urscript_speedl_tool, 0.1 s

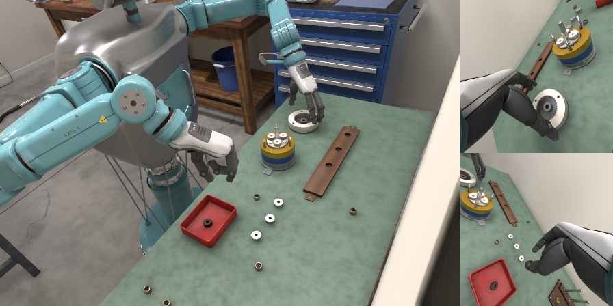R -83 437 437, 0 100 0, 99 0 -13, 13, tips 15 27 124, 16 67 126, 7 43 74. L 145 551 795, 0 100 0, -47 0 88, 96, tips 15 12 123, 24 -106 124, 6 -106 125. Base. Camera 606, -9 65 75, 99 14 0

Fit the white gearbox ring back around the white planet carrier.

speedl(in_tool([0.000, 0.000, 0.000, 0.00, 0.00, 0.00]), a=5) # right
rq_move(222) # right
set_thumb([0.000, 0.000, 0.000]) # right
set_index([0.000, 0.000, 0.000]) # right
set_middle([0.000, 0.000, 0.000]) # right
speedl(in_tool([0.000, -0.001, 0.008, 0.00, 0.00, 0.00]), a=5) # left
rq_move(0) # left
set_thumb([0.000, 0.000, 0.000]) # left
set_index([0.000, 0.000, 0.000]) # left
set_middle([0.000, 0.000, 0.000]) # left
set_base([0.000, 0.000, 0.00])
